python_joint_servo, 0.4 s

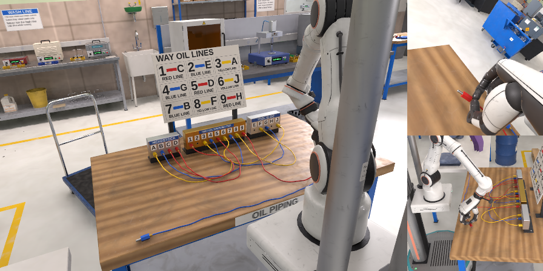R joints 31 17 118 -56 85 122, 335 -317 44, 1 -5 -100, -94 -34 1, 0, tips 25 56 154, 26 76 156, 10 63 91, -14 61 80, -31 59 73. Torso joints 530. Base. Camera -306 532 590, 82 -41 -41, -47 -88 -6
arm.servo_j([0.549, 0.296, 2.065, -0.984, 1.478, 2.137])
arm.gripper.move(0.000)
arm.move_thumb(0.025, 0.056, 0.154)
arm.move_index(0.026, 0.076, 0.156)
arm.move_middle(0.010, 0.063, 0.091)
arm.move_ring(-0.014, 0.061, 0.080)
arm.move_little(-0.031, 0.059, 0.073)
torso.move(0.530)
base.move(0.000, 0.000, 0.000)

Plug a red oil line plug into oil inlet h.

arm.servo_j([0.458, 0.310, 1.988, -1.057, 1.468, 1.963])
arm.move_thumb(0.025, 0.060, 0.152)
arm.move_index(0.027, 0.071, 0.154)
arm.move_middle(0.009, 0.064, 0.090)
arm.move_ring(-0.015, 0.060, 0.080)
arm.move_little(-0.030, 0.059, 0.074)
